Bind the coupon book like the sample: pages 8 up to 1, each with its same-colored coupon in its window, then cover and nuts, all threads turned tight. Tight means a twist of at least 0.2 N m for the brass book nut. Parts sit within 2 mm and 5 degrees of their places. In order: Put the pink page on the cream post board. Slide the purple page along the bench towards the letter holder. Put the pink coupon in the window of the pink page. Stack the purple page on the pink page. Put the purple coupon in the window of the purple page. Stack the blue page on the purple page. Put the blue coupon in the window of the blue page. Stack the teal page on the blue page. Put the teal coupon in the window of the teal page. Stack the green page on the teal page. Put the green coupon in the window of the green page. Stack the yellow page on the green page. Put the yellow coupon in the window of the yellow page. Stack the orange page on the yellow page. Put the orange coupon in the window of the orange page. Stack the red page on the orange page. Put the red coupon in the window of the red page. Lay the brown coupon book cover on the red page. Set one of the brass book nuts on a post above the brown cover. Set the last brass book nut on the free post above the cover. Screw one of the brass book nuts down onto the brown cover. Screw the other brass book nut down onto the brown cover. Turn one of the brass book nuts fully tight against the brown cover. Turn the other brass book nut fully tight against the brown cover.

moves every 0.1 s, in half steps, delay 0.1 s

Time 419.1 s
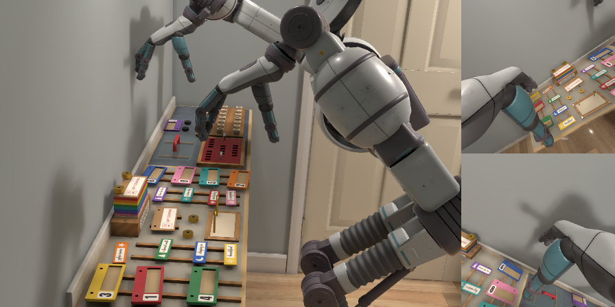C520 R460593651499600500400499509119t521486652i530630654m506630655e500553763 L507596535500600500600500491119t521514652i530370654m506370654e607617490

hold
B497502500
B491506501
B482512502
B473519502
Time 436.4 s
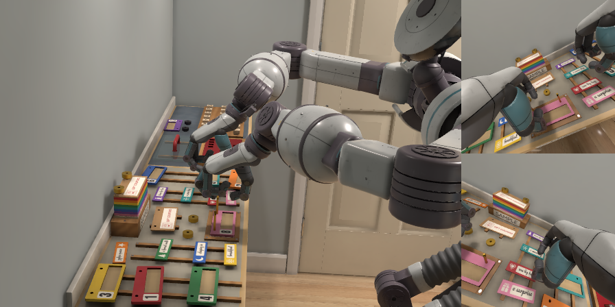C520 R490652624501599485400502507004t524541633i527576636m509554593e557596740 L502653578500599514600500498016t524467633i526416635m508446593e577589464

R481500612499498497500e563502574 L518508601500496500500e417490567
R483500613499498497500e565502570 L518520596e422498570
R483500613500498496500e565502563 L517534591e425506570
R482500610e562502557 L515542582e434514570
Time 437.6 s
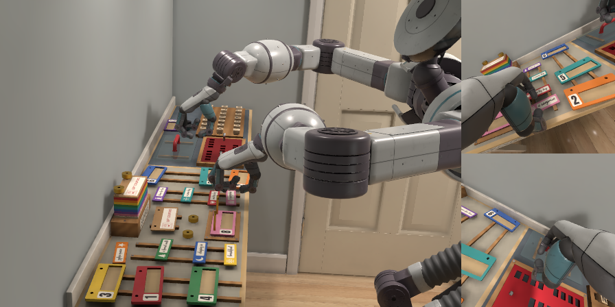C520 R478652697509598485401510503004t524541633i527576636m509554593e594598772 L508665611500599514600500500016t524467633i526416635m508446593e550592490

R482498610501498498500e532500516
R484504611e529504514 L503502499500498500500
R481502612501500498500e525504512
R480498611501500498500e518502508
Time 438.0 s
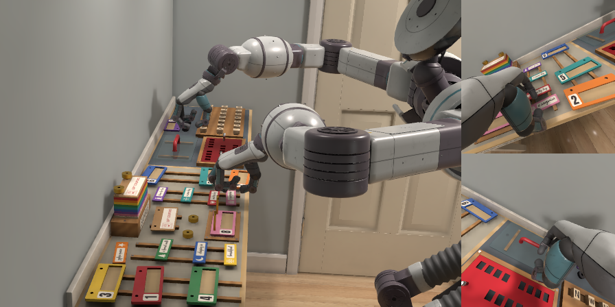C520 R475652719510598485401511502004t524541633i527576636m509554593e599598775 L508665612500599514600500501016t524467633i526416635m508446593e550592490

R484502611501498498500e510504506
R484500611e507502504
R482500610e503502502
R481498612e498502499
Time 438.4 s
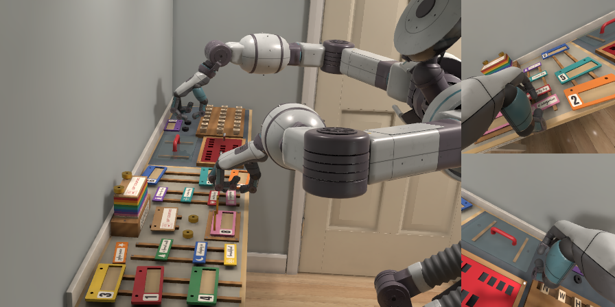C520 R470652746512598485401512500004t524541633i527576636m509554593e602599776 L508665612500599514600500501016t524467633i526416635m508446593e550592490

R484502611e490504497
R482502607e485502494
R486512591
R488522572
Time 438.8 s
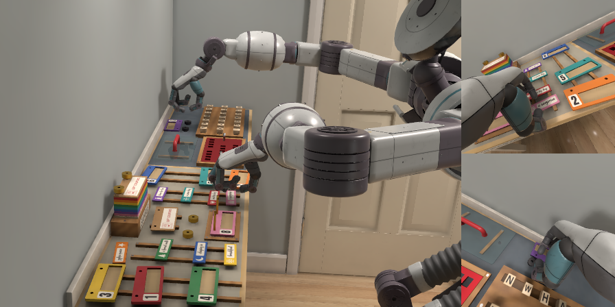C520 R467653769512598485401512500004t524541633i527576636m509554593e600600775 L508665612500599514600500501016t524467633i526416635m508446593e550592490

R493536544
R498546520
R500544504
R500528500
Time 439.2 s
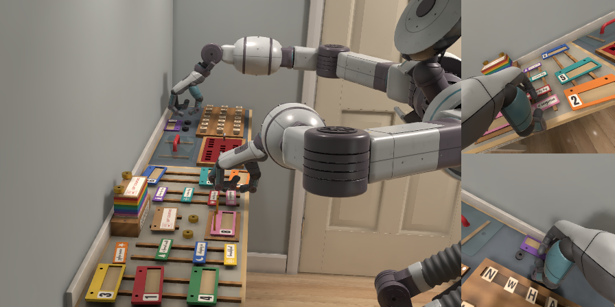C520 R466661775512598485401512501004t524541633i527576636m509554593e598603774 L508665612500599514600500501016t524467633i526416635m508446593e550592490

R500514500
hold
hold
hold
hold
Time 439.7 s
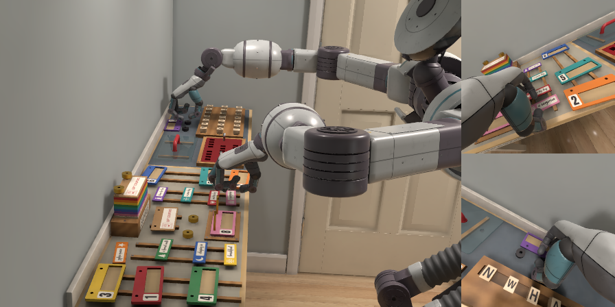C520 R466663775512598486401512501004t524541633i527576636m509554593e598604774 L508665612500599514600500501016t524467633i526416635m508446593e550592490

R500502507500500496500t500496500i499503499
R499504518501500491500t500493500i499507499
R498508527500498488500t500492500
R499510530499498486500t500495500i499505500
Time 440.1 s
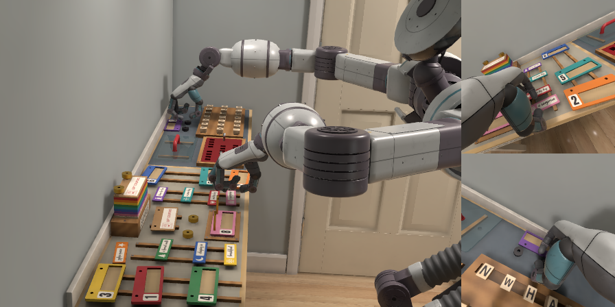C520 R466664777516598486401516501010t524536633i526580635m509554593e596604773 L508665611500599514600500501016t524467633i526416635m508446593e550592490

R500512528500498488500e469494482
R501512526
R502512517 L500500500
R501512505
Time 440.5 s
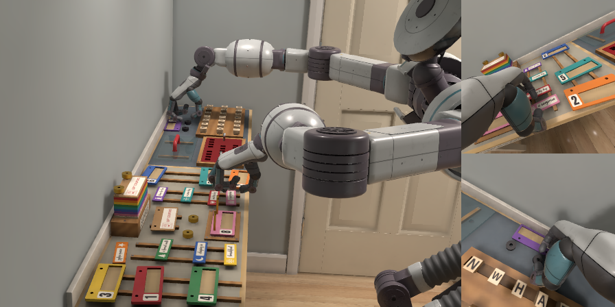C520 R466667783522596486402522499015t524533633i526583635m509554593e590604770 L508665612500599514600500501016t524467633i526416635m508446593e549592490

hold
R500504500
hold
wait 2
R500502500
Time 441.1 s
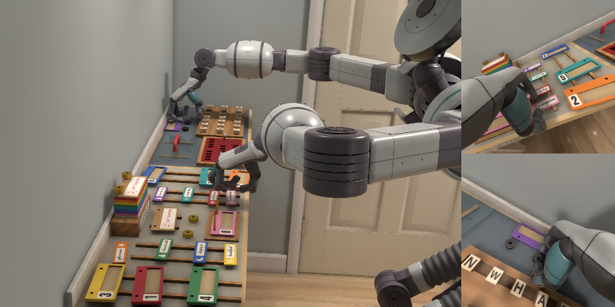C520 R466668783522597486402522499015t524533633i526583635m509554593e590605770 L508665612500599514600500501016t524467633i526416635m508446593e549592490

hold
R500504500
R501504503
R505504512
R508504523i500501501
R505504531
R504504533
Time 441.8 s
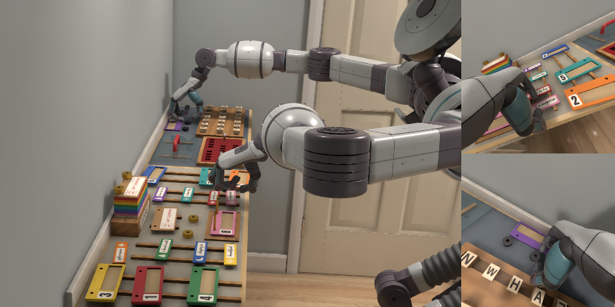C520 R467668786522597486402522499015t524533633i526583635m509554593e590605770 L508665611500599514600500501016t524467633i526416635m508446593e549592490

R503504534
R503504534
R501504533i499501501
R501504533
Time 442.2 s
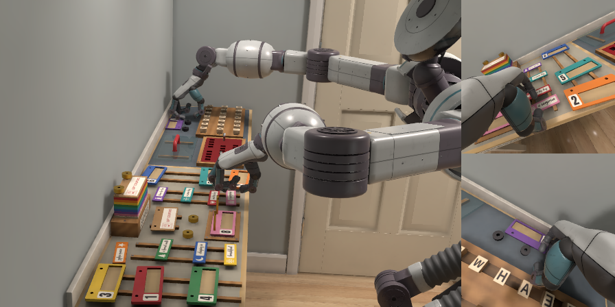C520 R468668794522597486402522499015t524533633i526583635m509554593e588606769 L508665611500599514600500501016t524467633i526416635m508446593e549592490

R500504535
R502504536i499502501
R503504534
R503504534
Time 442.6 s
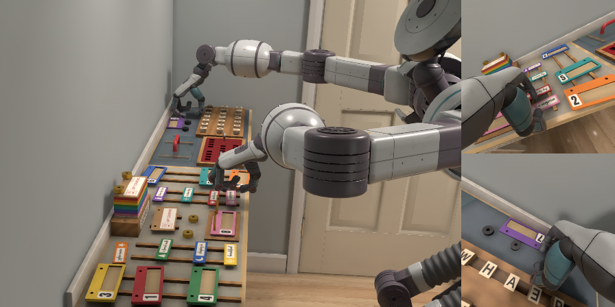C520 R468668801522597485402522499015t524533633i526583635m509554593e584606766 L508665612500599514600500501016t524467633i526416635m508446593e549592490

R501504533
R502502532i500499500
R509500528
R516500523
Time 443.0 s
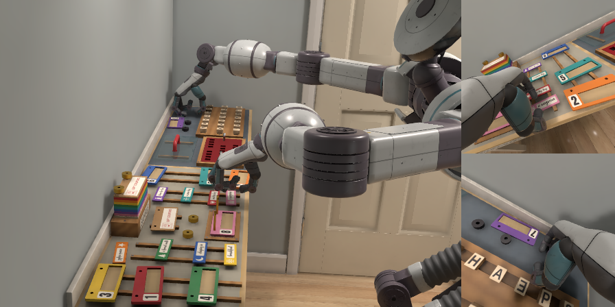C520 R469669808522596485402522499016t524533633i525584636m509554593e579607762 L508665612500599514600500501016t524467633i526416635m508446593e549592490

R520502517
R519504511
R512504507
hold
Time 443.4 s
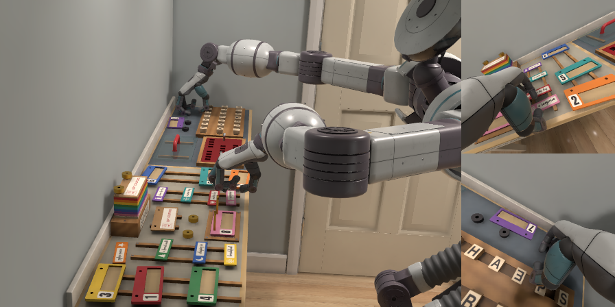C520 R472669811522596486403522499014t526534633i525584636m509554593e581607764 L508665611500599514600500501016t524467633i526416635m508446593e550592490

R502504504t498498501
hold
R501500503500500500500t497498501
R501490503
R501478503t497496501i500501500
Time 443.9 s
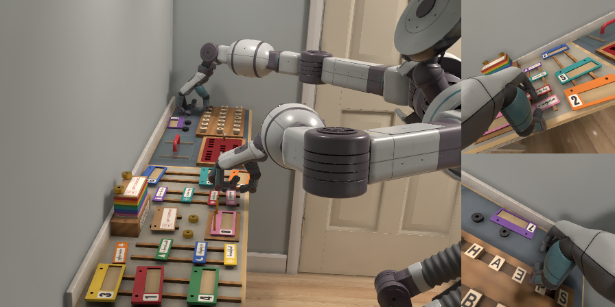C520 R472668811523596486403523500015t525533633i525584636m509554593e581606764 L508665611500599514600500501016t524467633i526416635m508446593e549592490

R496468495t498493500i500505499
R489462482t500492500i499508499
R482470464498502499500t500491504i498510504
R479482448t498492508i498507507
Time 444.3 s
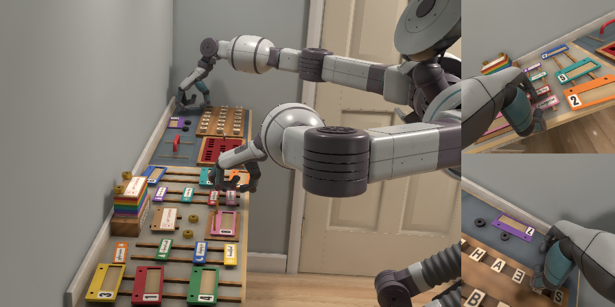C520 R471663810522596486403523500023t523527634i525588635m509554593e582604764 L508665612500599514600500501016t524467633i526416635m508446593e549592490

R477490440t499494507i499505507
R477490440500502500500t498497504i499504505
R481492449t499499502e506490506
R487496462
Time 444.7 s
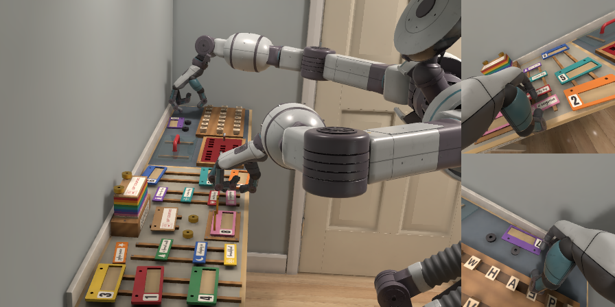C520 R466659796523596486403523501036t521519641i523597643m509554593e584603766 L508665612500599514600500501016t524467633i526416635m508446593e549592490

R493496475498500499500t500499501
R495500485t502499501
R497500494
hold
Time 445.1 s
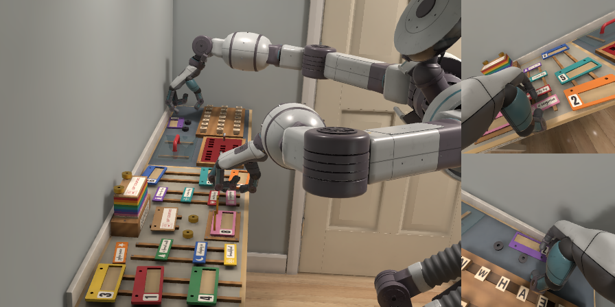C520 R464658791523596485403524501038t522518643i523598644m509554593e584602766 L508665612500599514600500501016t524467633i526416635m508446593e549592490

hold
R500500500
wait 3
R503502499t499498503i499501503
R503506499t499496508i499505509
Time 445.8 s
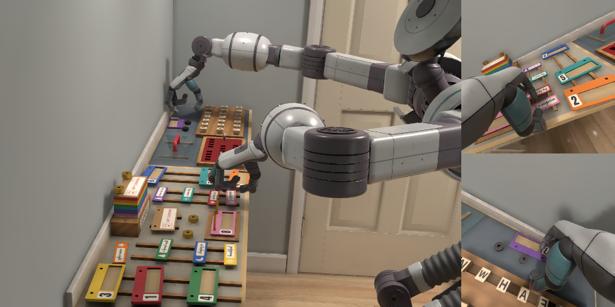C520 R464658791523596485403524501038t522518643i523598644m509554593e584602766 L508665612500599514600500501016t524467633i526416635m508446593e549592490

R504508500t499495509i499503509
R503510499501500498500t499498506
R503510499t501499503i500501503
R501508498t502500501i500502501
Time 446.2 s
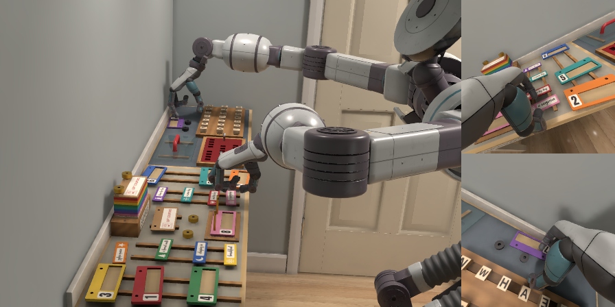C520 R465660791524596485403524501045t521513652i521602653m509554593e585603767 L508665612500599514600500501016t524467633i526416635m508446593e549592490

R500506500498500499500t503498501
R498506499t500499500
Rt498499500
R502504501t498500500
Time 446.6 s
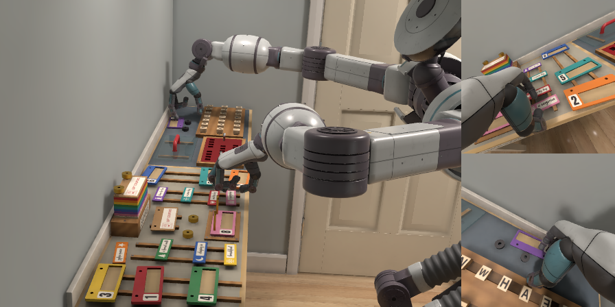C520 R465662791525596485403525501047t523512653i521604654m509554593e584604766 L508665612500599514600500501016t524467633i526416635m508446593e549592490

R502502501
hold
hold
R500500500501500498500
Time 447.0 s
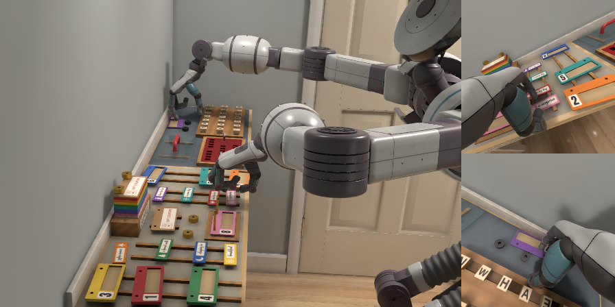C520 R465662791525596485403525501047t521512653i521604654m509554593e584604766 L508665612500599514600500501016t524467633i526416635m508446593e549592490

R500502500
hold
R500504500
R500504504
R501504514
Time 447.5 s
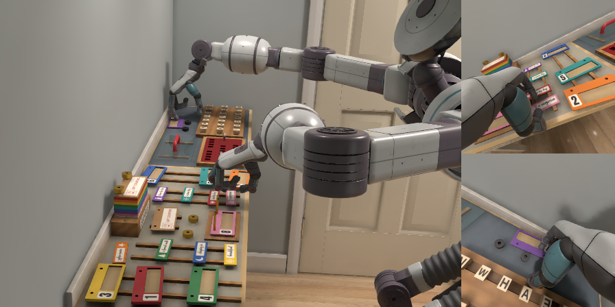C520 R465662791525596485403525501047t521512653i521604654m509554593e584604766 L508665612500599514600500501016t524467633i526416635m508446593e549592490

R500504523
R500504528
R500504528
R502504529
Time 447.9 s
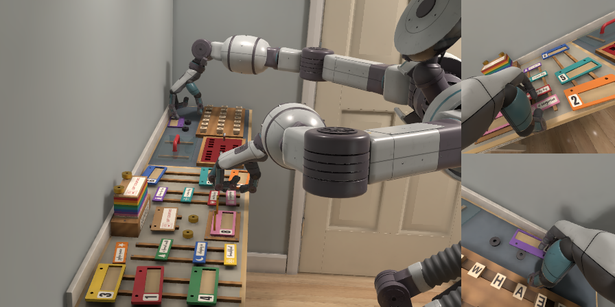C520 R465662796525596485403525501046t521512653i522604654m509554593e581604764 L508665612500599514600500501016t524467633i526416635m508446593e549592490

R502504529
R503504527i499501500
R503502527
R502502529
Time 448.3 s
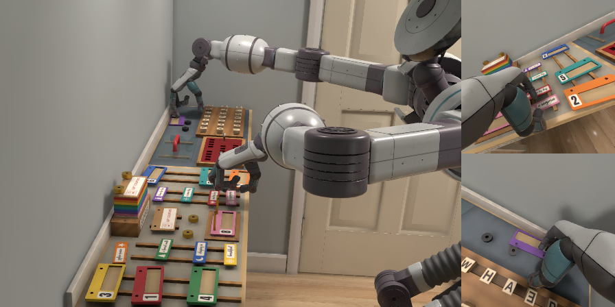C520 R466662801525596485403525501046t521512653i522604654m509554593e577604760 L508665611500599514600500501016t524467633i526416635m508446593e549592490

R500502528
R501502526502500497500
R503502518
Ri499502500
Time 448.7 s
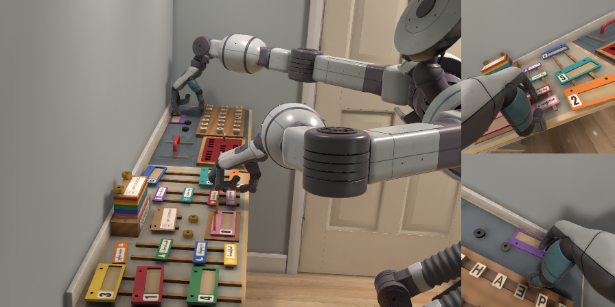C520 R466662807525595485403526501046t521512653i521604654m509554593e567603752 L508665612500599514600500501016t524467633i526416635m508446593e549592490

hold
hold
hold
Re472496472
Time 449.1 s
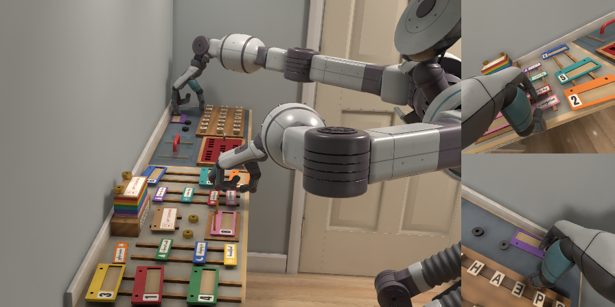C520 R467662808526595485403526501047t521512653i521604654m509554593e567603752 L508665612500599514600500501016t524467633i526416635m508446593e549592490

Ri500501501e472496472
R502504501
R504504505
R508504509i501502500
R511504509i500501499
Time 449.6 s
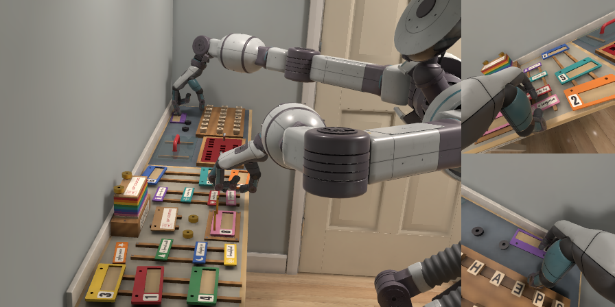C520 R467662808526596485403526501047t521512653i521604655m509554593e568603752 L508665611500599514600500501016t524467633i526416635m508446593e549592490

R514504508
R516504509
R515502506
R510502503i499499500
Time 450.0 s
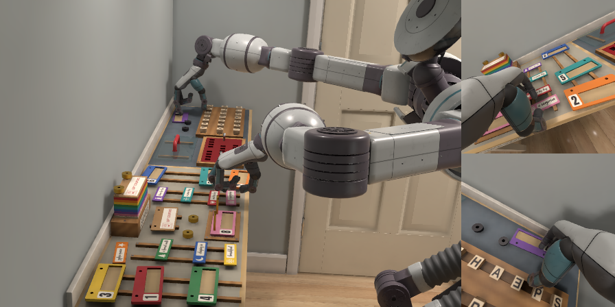C520 R469662810526596485403526501048t521512653i522606654m509554593e572603757 L508665612500599514600500501016t524467633i526416635m508446593e549592490

Ri500498500
R500504500
Ri500498500
Ri500498500
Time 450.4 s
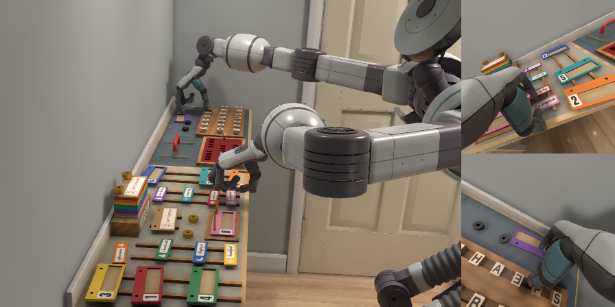C520 R470662810526596485404526501047t521512653i521605654m509554593e574604759 L508665612500599514600500501016t524467633i526416635m508446593e549592490

hold
hold
hold
R500500500500500500500
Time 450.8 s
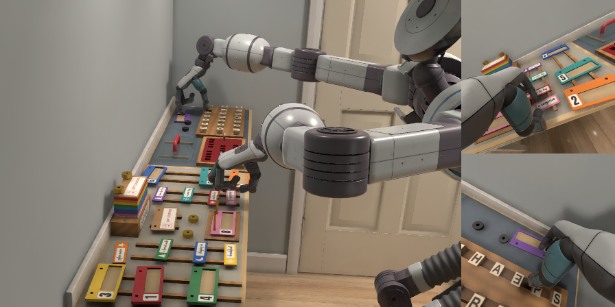C520 R470662810526596485403526501047t521512653i521604654m509554593e574604759 L508665612500599514600500501016t524467633i526416635m508446593e549592490

R500494500
R499490497t500500499i500498497
R497486494t501504494i501495492
R495488493t502508486i502493486
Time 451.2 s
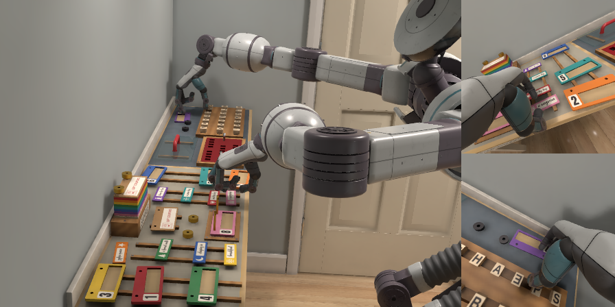C520 R470661810526596485403526501045t521512653i521602653m509554593e575603759 L508665612500599514600500501016t524467633i526416635m508446593e549592490

R493494492500500504500t503511481i503492484
R493500489499498509500t502508486i503491489
R494506490499498513500t501508492i502491494
R494508487500498516500t499507498i501490499
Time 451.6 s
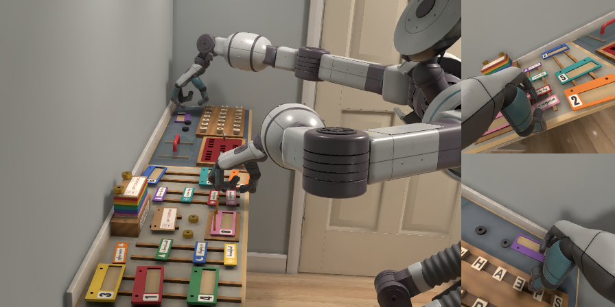C520 R468660808522597486402522500028t525524635i525591636m509554593e578604762 L508665612500599514600500501016t524467633i526416635m508446593e549592490

R494510487500498516500t499508499i500495500
R493510489499498518500t500507500i501495500
R493514492499498518500t500502500
R495514493500498516500t500501500i500498500
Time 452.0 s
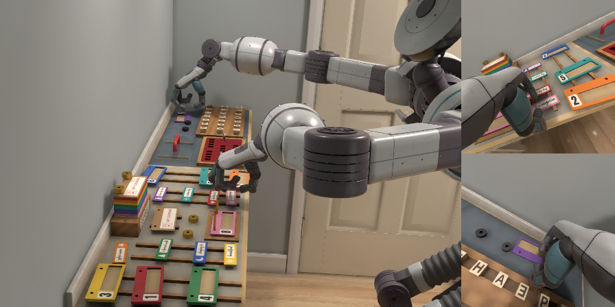C520 R466663805509599486400508499014t524533634i526582635m509554593e590608770 L508665611500599514600500501016t524467633i526416635m508446593e550592490

R497512494499498513500t500501500
R498512496498500511500t501499500i500499500
R495512497499500506500t501501499i501497499m500500499
R494514494t500501500i500499500m500501500
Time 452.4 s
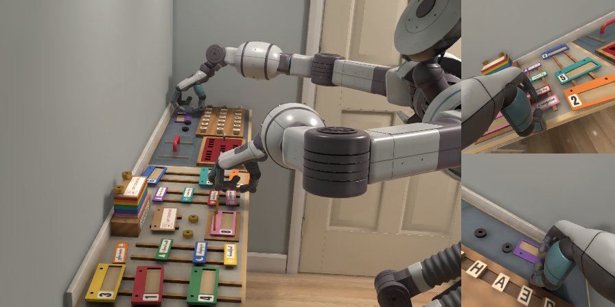C520 R465665804501599486400501498014t524533634i526581635m509554593e594610772 L508665612500599514600500501016t524467633i526416635m508446593e549592490

R494512494i500499500m500501500
R497508498t500502500i500502500m500500501
Rt500501500i500501500
hold
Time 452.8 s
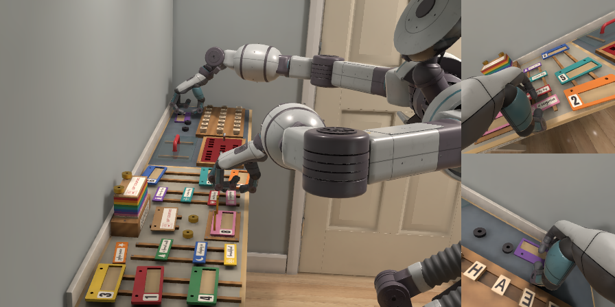C520 R464667803501599486400501498012t524535633i526580635m509555593e594611772 L508665612500599514600500501016t524467633i526416635m508446593e549592490

R499500497
hold
hold
hold
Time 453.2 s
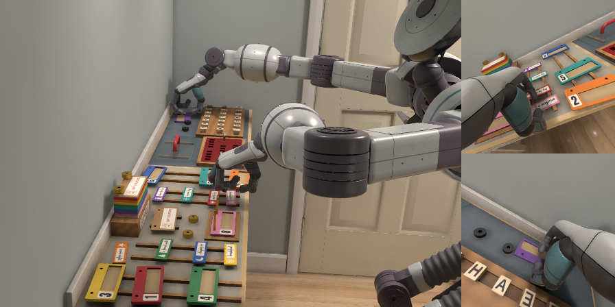C520 R464667803501599486400501498012t524535633i526581635m509554593e594612772 L508665612500599514600500501016t524467633i526416635m508446593e549592490

L500502500
L502506501
L501510503500502500500
L501512503
L501512503
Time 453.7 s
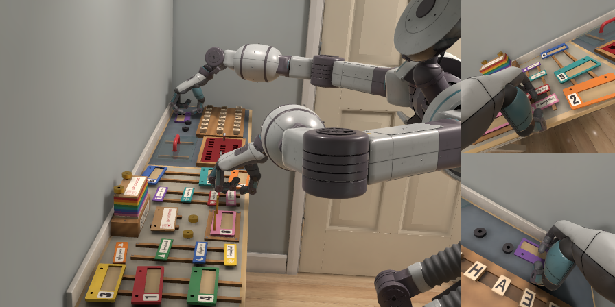C520 R464667803501599486400501498012t524535633i526581635m509554593e594612772 L508667612500599514600500500016t524467633i526416635m508446593e549593490

L501512503
L501510503
L502508501
L500506500
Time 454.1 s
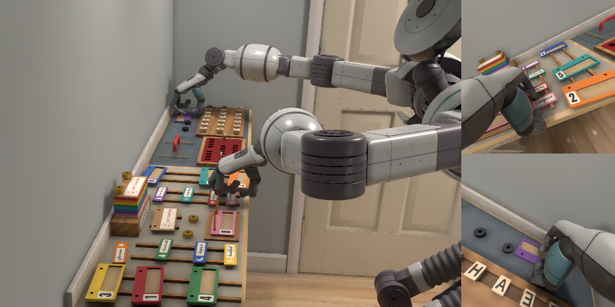C520 R464667803501599486400501498012t524535633i526581635m509554593e594612772 L509669612500599514600500500016t524467633i526416635m508446593e549594491

L500506500
L500506500
L500506500
L500504500
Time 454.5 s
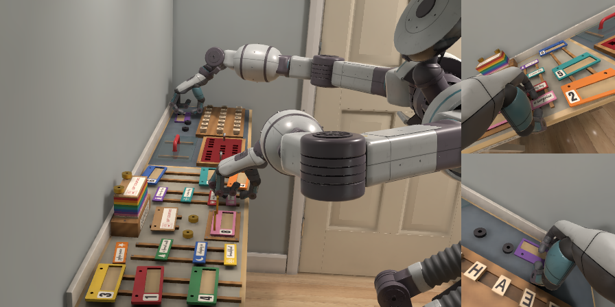C520 R464667803501599486400501498012t524535633i526581635m509554593e594612772 L509670612500599514600500500016t524467633i526417635m508446593e549594491

L500500500
Li500499501
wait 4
L493498500
L486496501500502500500
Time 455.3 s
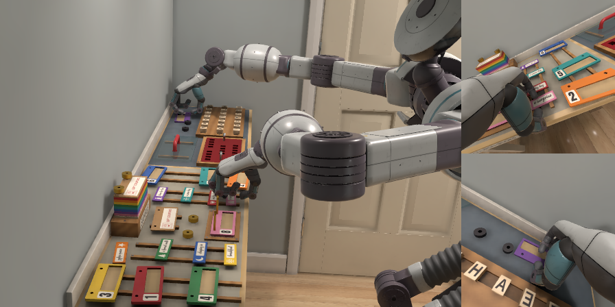C520 R464667803501599486400501498012t524535633i526581635m509554593e594612772 L508670612500599514600500500016t524467633i526416635m508446593e549594491

L490502501
L497508501t500499500i500502500
Lt500495500i501505500
hold
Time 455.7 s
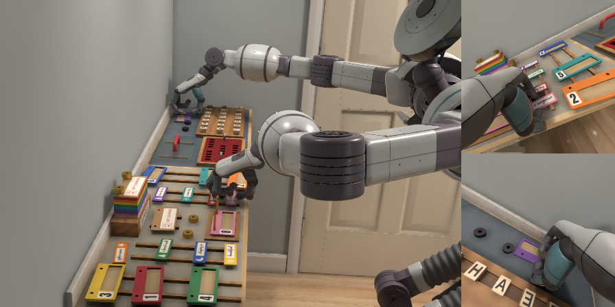C520 R464667803501599486400501498012t524535633i526581635m509554593e594612772 L507671613500599514600500499014t524466633i526418636m508446593e548594491

Li501505500
Li500505500
Lt500503500i500502499
Lt500500499i500503498m500500497
Lm500501496
